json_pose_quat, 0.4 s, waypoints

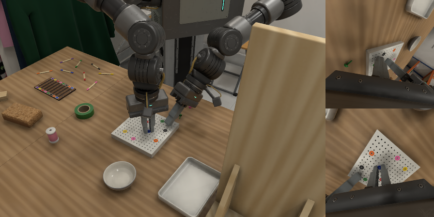R 547 -349 30, 0 0 -100, 0 -100 0, 9. L 540 -281 34, 20 -65 -74, 43 -62 66, 0. Camera 1139 -483 618, -73 22 -65, 29 96 0
{"right": {"position": [0.547, -0.349, 0.030], "rotation": [0.000, 1.000, 0.000, 0.002], "gripper": 0.009}, "left": {"position": [0.540, -0.281, 0.034], "rotation": [0.363, 0.900, 0.242, 0.013], "gripper": 0.000}}

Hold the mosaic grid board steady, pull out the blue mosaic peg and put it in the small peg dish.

{"right": {"position": [0.547, -0.349, 0.039], "rotation": [-0.001, 1.000, 0.000, 0.000], "gripper": 0.006}, "left": {"position": [0.540, -0.281, 0.031], "rotation": [0.359, 0.901, 0.242, 0.010]}}
